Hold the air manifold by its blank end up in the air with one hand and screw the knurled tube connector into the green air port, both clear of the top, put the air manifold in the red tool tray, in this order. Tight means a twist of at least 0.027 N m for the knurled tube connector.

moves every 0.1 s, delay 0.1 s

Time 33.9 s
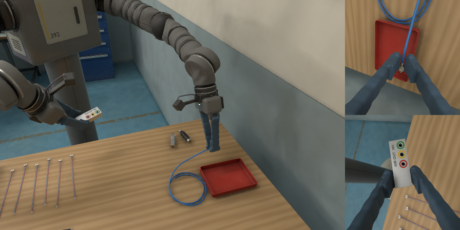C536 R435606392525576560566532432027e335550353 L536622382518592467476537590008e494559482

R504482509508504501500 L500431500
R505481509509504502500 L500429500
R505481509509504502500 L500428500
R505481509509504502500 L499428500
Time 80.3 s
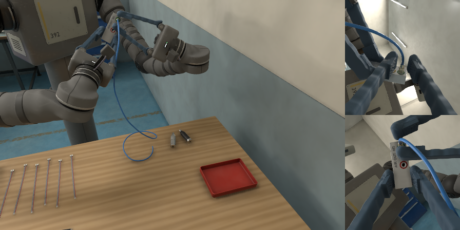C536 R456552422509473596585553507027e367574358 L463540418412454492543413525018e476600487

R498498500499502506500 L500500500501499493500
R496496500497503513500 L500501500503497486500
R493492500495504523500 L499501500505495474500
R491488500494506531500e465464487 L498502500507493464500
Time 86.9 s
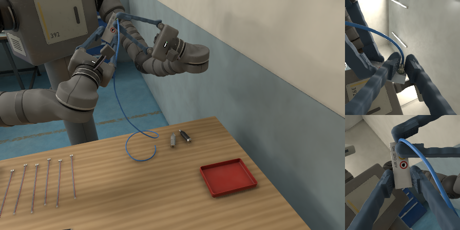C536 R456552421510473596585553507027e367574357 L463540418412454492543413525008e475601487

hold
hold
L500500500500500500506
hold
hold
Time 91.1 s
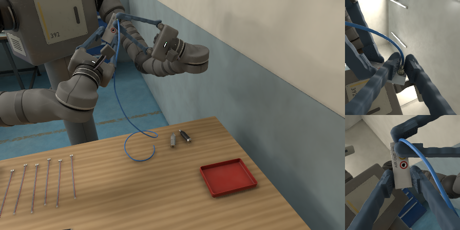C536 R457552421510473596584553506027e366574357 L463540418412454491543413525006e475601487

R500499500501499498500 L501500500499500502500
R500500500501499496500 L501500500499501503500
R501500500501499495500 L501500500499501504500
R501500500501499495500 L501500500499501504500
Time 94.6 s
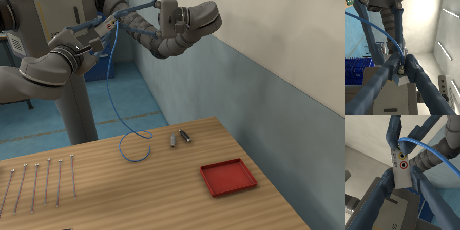C536 R453548421524486596560580496027e354564353 L462541418402494482502402519006e490587492

R504506500503496482500 L501498501496504520500
R505506500504496481500 L501498501496504522500
R505506500504496481500e522516506 L502498500496504522500
R504506500504497481500 L504499500497504521500
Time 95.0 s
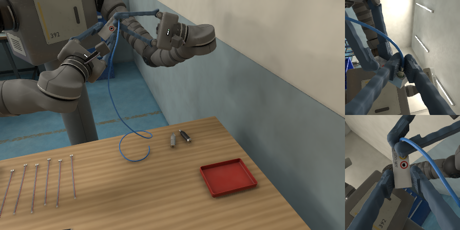C536 R456550421516477596576565503027e362570356 L462540418406469488528407523001e481596489

R503504501503497484500 L503500501497503517500
R502502501502498487500 L503500501498502513500
R500500501501498492500 L503500501499501508500
hold
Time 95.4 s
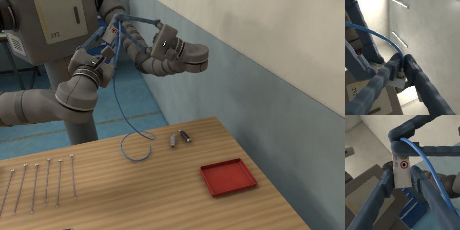C536 R457552421510472596585553506027e367574358 L462540418412452492545414525000e474601487

L503501500
hold
hold
hold
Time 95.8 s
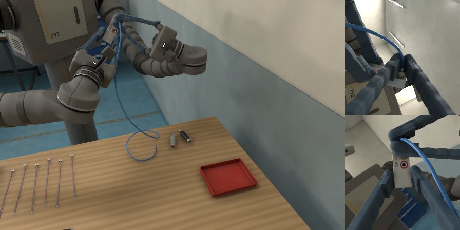C536 R457552421510472596585552506027e367574358 L462539418413451492545415525000e474602486

R498498501
hold
hold
hold
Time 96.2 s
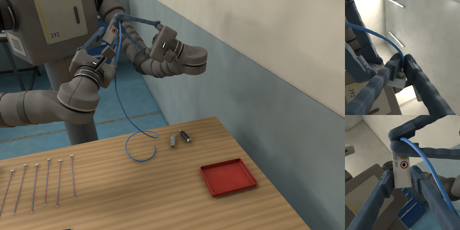C536 R457552421510472596585552506027e367574358 L462539418413451492545415525000e474602486

hold
L503501500500500500510
L503501500500500500508
hold
hold
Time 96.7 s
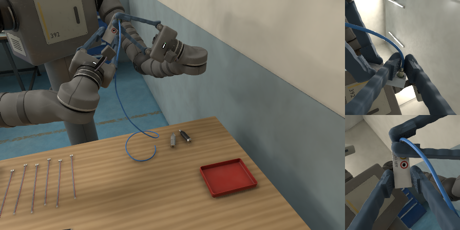C536 R457552421509472596586551507027e367574358 L463540418413451492546415525016e474601487

hold
L499500500
hold
hold
hold
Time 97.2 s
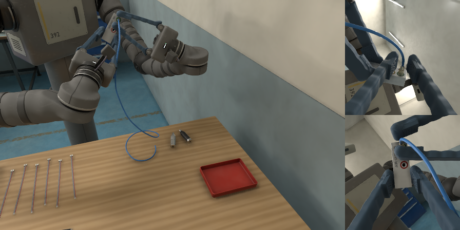C536 R457552422509472596586551507027e367574358 L463540418413451492545415525014e474601487

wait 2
R498498500501502504500 L499500500501499493500
R496496500501504508500 L498501500502498487500
R494495500500505513500 L498500501503497482500
R494496500499505514500 L499501500503496482500
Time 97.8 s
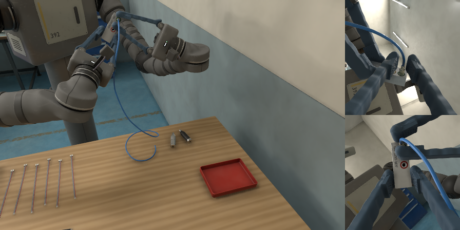C536 R456551422513472595583556505027e363573357 L463540418409460490537410524014e479598488

R496497499499503510500 L500501500502497488500
L500501500501499494500
hold
L500500500500500499486
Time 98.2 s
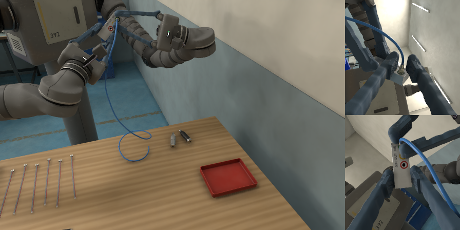C536 R454550421519475595576565502027e358571355 L462540418405473487524406523014e483594490

hold
hold
hold
hold
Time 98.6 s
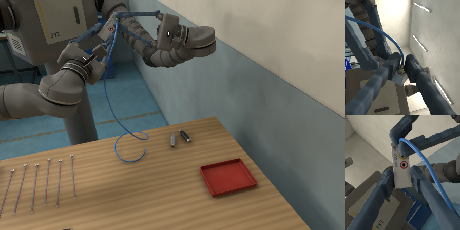C536 R454550421519475595576565502027e358571355 L462540418404474487523405523007e484594490

hold
hold
hold
hold
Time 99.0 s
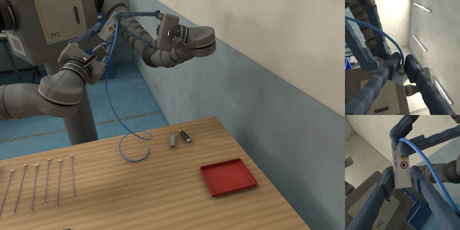C536 R454550421519475595576565502027e359571355 L462540418405473487523405523006e484594490

hold
hold
hold
hold
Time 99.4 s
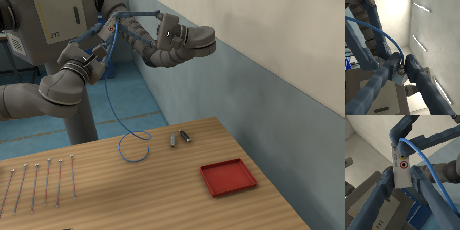C536 R454550421519475595576565502027e359571355 L462540418405473487523405523006e484594490

hold
R501500500501500498500 L500500500500500502500
R501500500501499497500 L500500500500501504500
R502501500501499496500 L501500500500501505500
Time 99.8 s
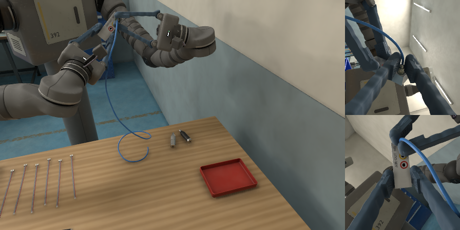C536 R455550421519474595577564502027e359571356 L462540418405472487524406523006e483595489

R501501500501499496500 L501500500499501505500
R499500501500499496500
hold
hold
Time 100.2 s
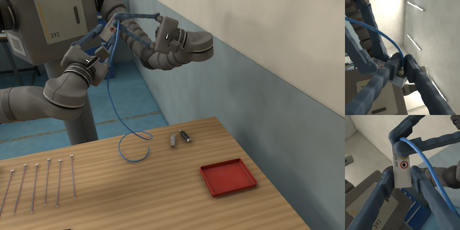C536 R455551421518473595578562503027e361572356 L462540418406467488529407524001e481597489

hold
hold
R499500500501499496500 L503500501500501503500
R500500500502498492500 L503500501499501506500
R501502500502497489500 L503500501499502510500
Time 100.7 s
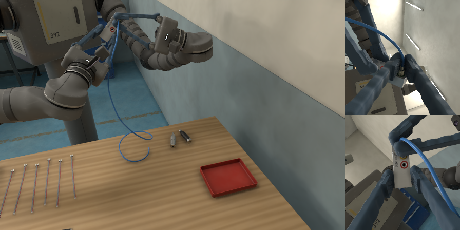C536 R456551421516472595580559504027e362573356 L462540418407465489532408524001e480597489

R502502500503497488500 L503500500498502512500
R501502500503498488500 L503500500498502512500
R501501501502498490500 L503500501498502510500
R500499501501499493500
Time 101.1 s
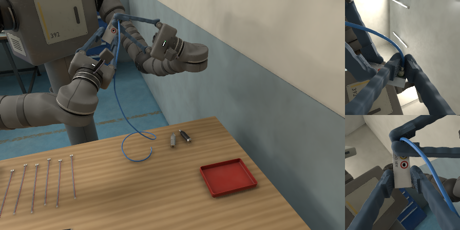C536 R457552421510468594587549507027e367577359 L462539418413452492545414525000e474601487

hold
hold
L503502500
hold
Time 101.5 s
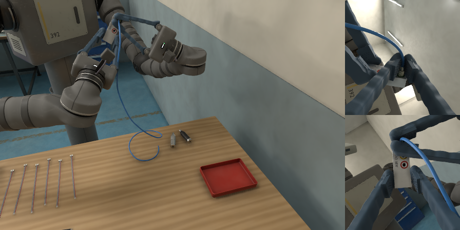C536 R457552421509468594588547507027e368577359 L462539419413450493547415525000e473602487

hold
hold
hold
hold
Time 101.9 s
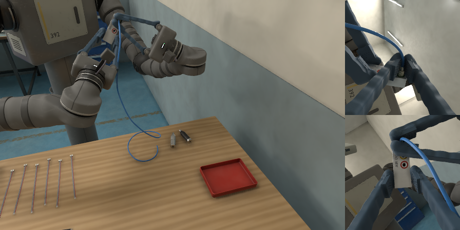C536 R457552421509468594588547507027e368577359 L462539418413450493547415525000e473602487

hold
hold
L503502500500500500510
L503502500500500500508
hold
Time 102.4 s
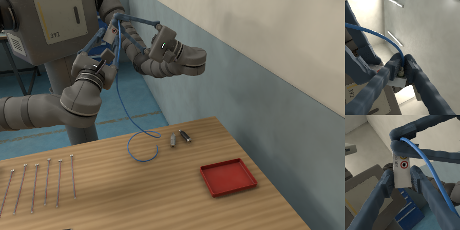C536 R457552421509468594588547507027e368577359 L462539418413450493547415525000e473602487

hold
hold
hold
hold
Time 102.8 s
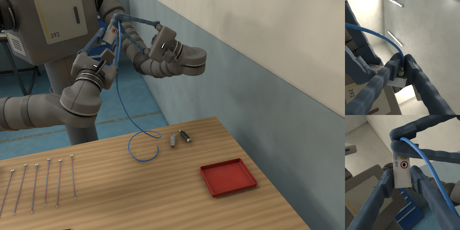C536 R457552421509468594588547508027e368577359 L462539418414450493547415525004e474602487

hold
hold
hold
hold
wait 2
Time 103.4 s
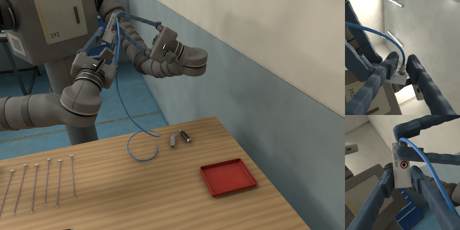C536 R457552421508467594589546508027e368577359 L463540418413450493547415525014e474602487

R499499500500501503500 L501500500501499497500
R498499500501502506500 L502500500501499494500
R497498500501503508500 L502500500502498491500e512490502
R497498500500502508500 L502501500502498490500
L501501500
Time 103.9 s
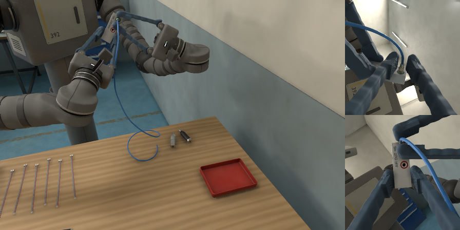C536 R456551421513467594585552506027e363576358 L463540418410457491540412525014e478599488

hold
R499499500500500501500
hold
hold
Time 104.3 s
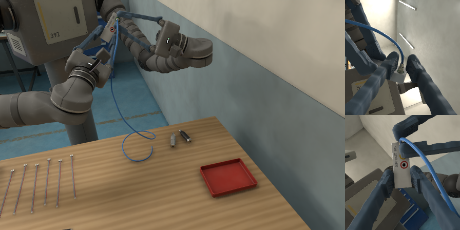C536 R456551421514469594583555506027e362575357 L463540418409461490536410524014e479598488

R500500500
hold
hold
hold
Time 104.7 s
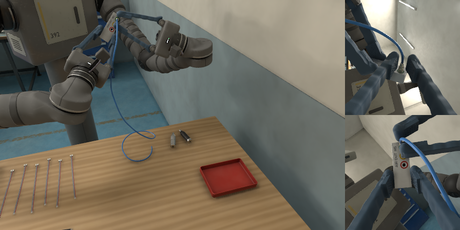C536 R455551421515469594583555505027e362576357 L463540418409461490536410524014e479598488

hold
hold
hold
L499500500500500500486
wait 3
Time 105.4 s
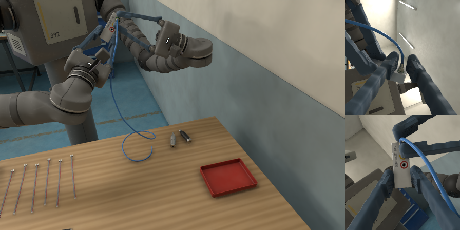C536 R455551421515469594583555506027e362576357 L463540418409461490536410524012e479598488

hold
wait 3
R501500500500500498500 L500500500500500501500
R501501500501500496500 L500500500499501503500
R502501500501499495500 L500500500499501504500
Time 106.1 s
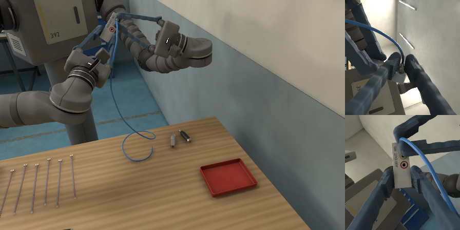C536 R456551421514469594584554505027e363576358 L463540418409461490536410524007e478599488

R502501500501499495500 L500500500499501505500
hold
hold
R500500500
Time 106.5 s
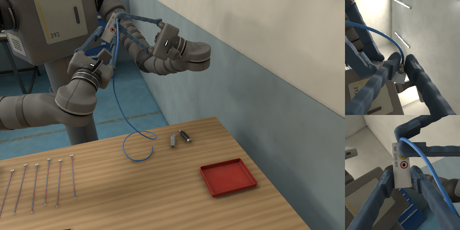C536 R456551421512467594586550507027e365577358 L463540418411456491541412525007e476600487

hold
hold
hold
L500500500500500500539
hold
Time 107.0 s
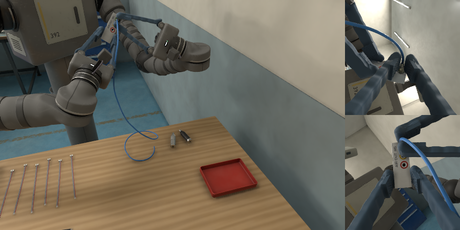C536 R456551421512467594586550507027e365577358 L463540418411456491541412525007e476600487

hold
hold
hold
hold
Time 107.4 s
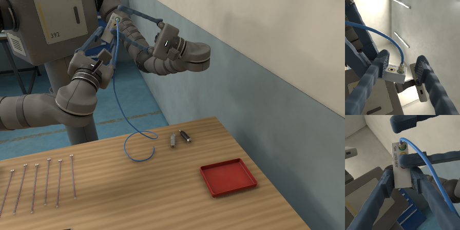C536 R456552421512467594586550507027e365577358 L463540418411456491541412525046e477600487

hold
L503502500
L507504501
L515507502
L522511502
R500500494498502501500 L527513502
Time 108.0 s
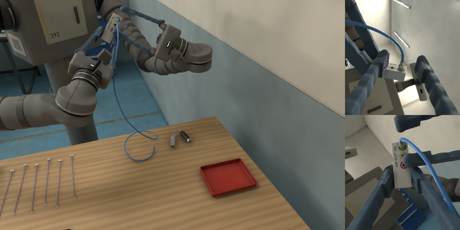C536 R456551421512467594586550507027e365577358 L466542419411456491541412525046e479598489

R501502487494506502500 L528514502500500500504
R504504472486512505500 L522511502
R508506458478519509500e465460485 L515507502
R514507446471524512500 L507503501
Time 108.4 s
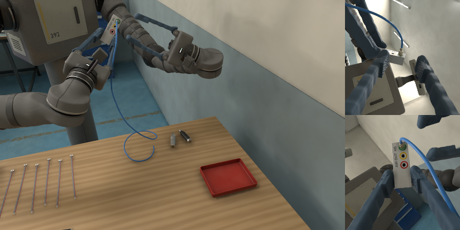C536 R457552415521477595584553494027e358570355 L475546420411456491541412525046e485594491

R520508441467528514500
R528509441465529515500
R534509442464529516500
R541509445464528516500
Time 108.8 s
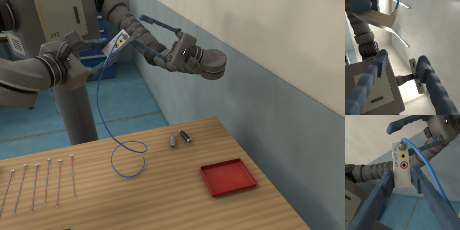C536 R465556395551520583565554447027e349553352 L476547420411456491541412525050e486593491

R546508448464528517500
R551508450463527517500
R554507452462527516500e546441509
R554512458465524514500e553447514
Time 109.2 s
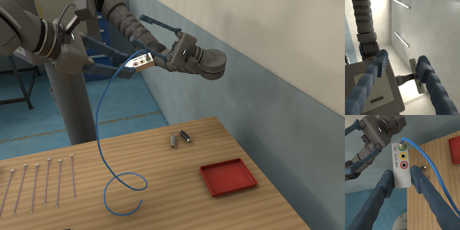C536 R482559377564561546533532411027e360535353 L476547420411456491541412525050e486593491

R552519466470521512500
R547533479479515509500
R543546491487509505500
R538556500
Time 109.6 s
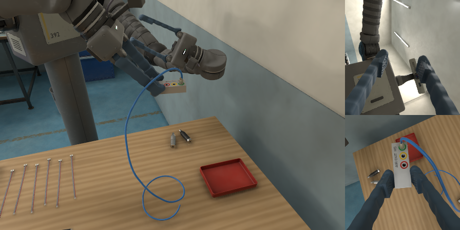C536 R499567366561579507508503400027e379525358 L476547420411456491541412525050e485593491

R535560504
R533560506499500500500
R533560507
R532559508
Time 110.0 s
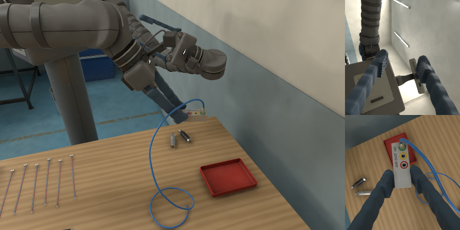C536 R512587366560580503506500400027e391535362 L476547420411456491541412525050e486593491

R532559508
R532559508
R532559508
R532559508
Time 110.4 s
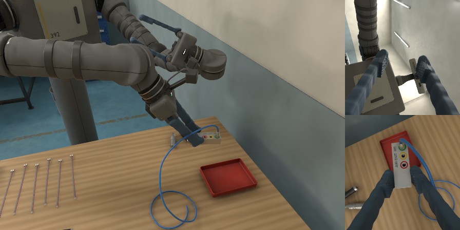C536 R523607368560580503506500400027e402547368 L476547420411456491541412525050e486593491

R533558508
R535553508
R538546509
R534535509
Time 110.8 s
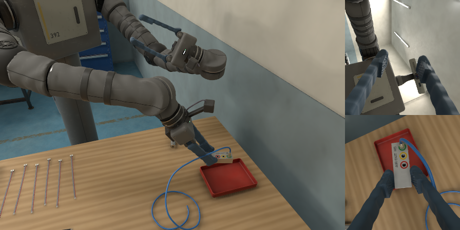C536 R535626370560580504506500400027e417560382 L476547420411456491541412525050e486593491

R527525508
R516515506
hold
R503504503
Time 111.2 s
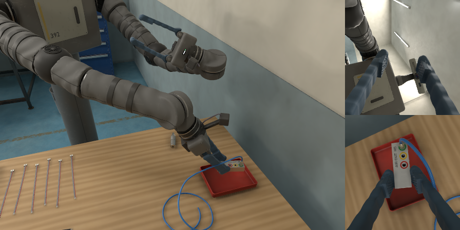C536 R544634372560580503506500400027e427565397 L477547420411456491541412525050e485593491

hold
hold
hold
hold
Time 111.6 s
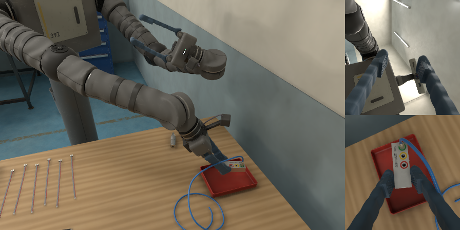C536 R544634373560580503506499400027e428565399 L477547420411456491541412525050e486593491

hold
hold
hold
R499505498500503499500
R497510497500506499500
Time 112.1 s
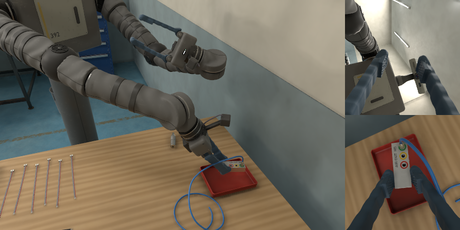C536 R544635373560580503505499400027e428565398 L477547420411456491541412525050e486593491

R494519496500508499500
R494523497501509498500
R496523498
R498519498500504499500
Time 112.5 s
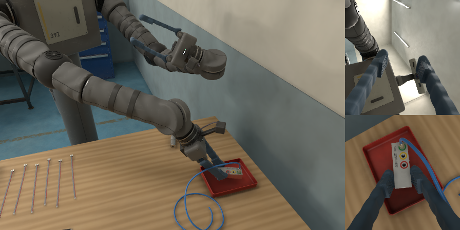C536 R542642371562579497495500400027e424569394 L477547420411456491541412525050e486593491

R499513499
R500507500
hold
R500502500
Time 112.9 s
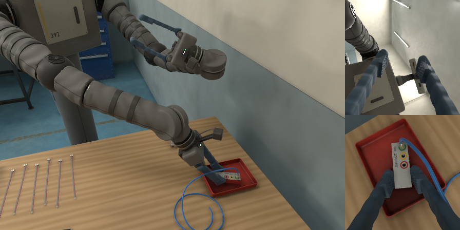C536 R542645371562579496494500400027e425571396 L476547420411456491541412525050e486593491

hold
hold
R500502500500500500513
hold
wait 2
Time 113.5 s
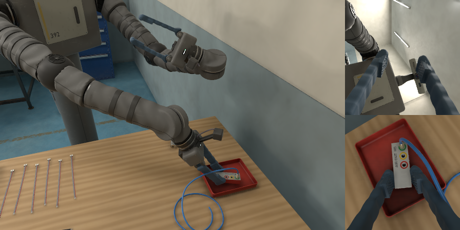C536 R542645371562579496494500400027e425571396 L476547420411456491541412525050e486593491

hold
hold
hold
hold
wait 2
